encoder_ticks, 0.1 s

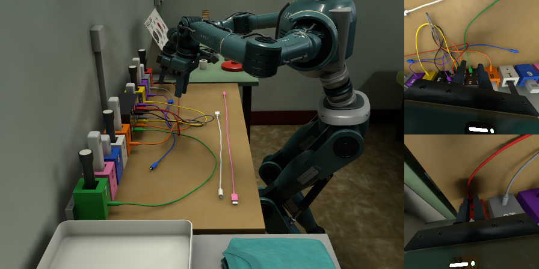R joints 77 21 -83 54 71 -66 21, 671 -162 39, 34 8 -94, -24 97 0, 10. L joints 109 75 -100 118 91 -85 35, 420 325 180, 21 -3 -98, 14 99 0, 26. Torso joints 313. Base. Camera 24 1534 638, 24 -87 -43, -97 -25 -2
2925,2291,1106,2667,2860,1297,2287,10,3284,2898,908,3393,3085,1086,2451,26,313,0,0,2048

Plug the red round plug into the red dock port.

2925,2287,1109,2650,2864,1299,2272,0,3284,2898,908,3393,3085,1086,2451,26,313,0,0,2048
